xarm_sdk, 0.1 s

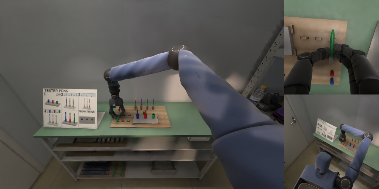R 798 40 897, -12 3 -99, 21 98 0, 8, tips 0 -15 176, 15 14 178, -15 15 178. Head -13 32. Camera 146 -23 1501, 83 -18 -53, -22 -98 0
arm.set_servo_cartesian([798.5, 39.6, 896.9, -180.0, -7.0, 167.8])
arm.set_gripper_position(43)
arm.move_thumb(0.0, -15.2, 176.4)
arm.move_index(15.2, 14.5, 177.9)
arm.move_middle(-15.2, 15.3, 177.8)
head.move(-12.6, 31.9)

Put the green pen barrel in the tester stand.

arm.set_servo_cartesian([798.5, 39.6, 896.7, -180.0, -7.0, 167.8])
arm.set_gripper_position(0)
arm.move_thumb(0.0, -4.3, 171.8)
arm.move_index(15.2, 6.3, 174.8)
arm.move_middle(-15.2, 7.1, 174.6)
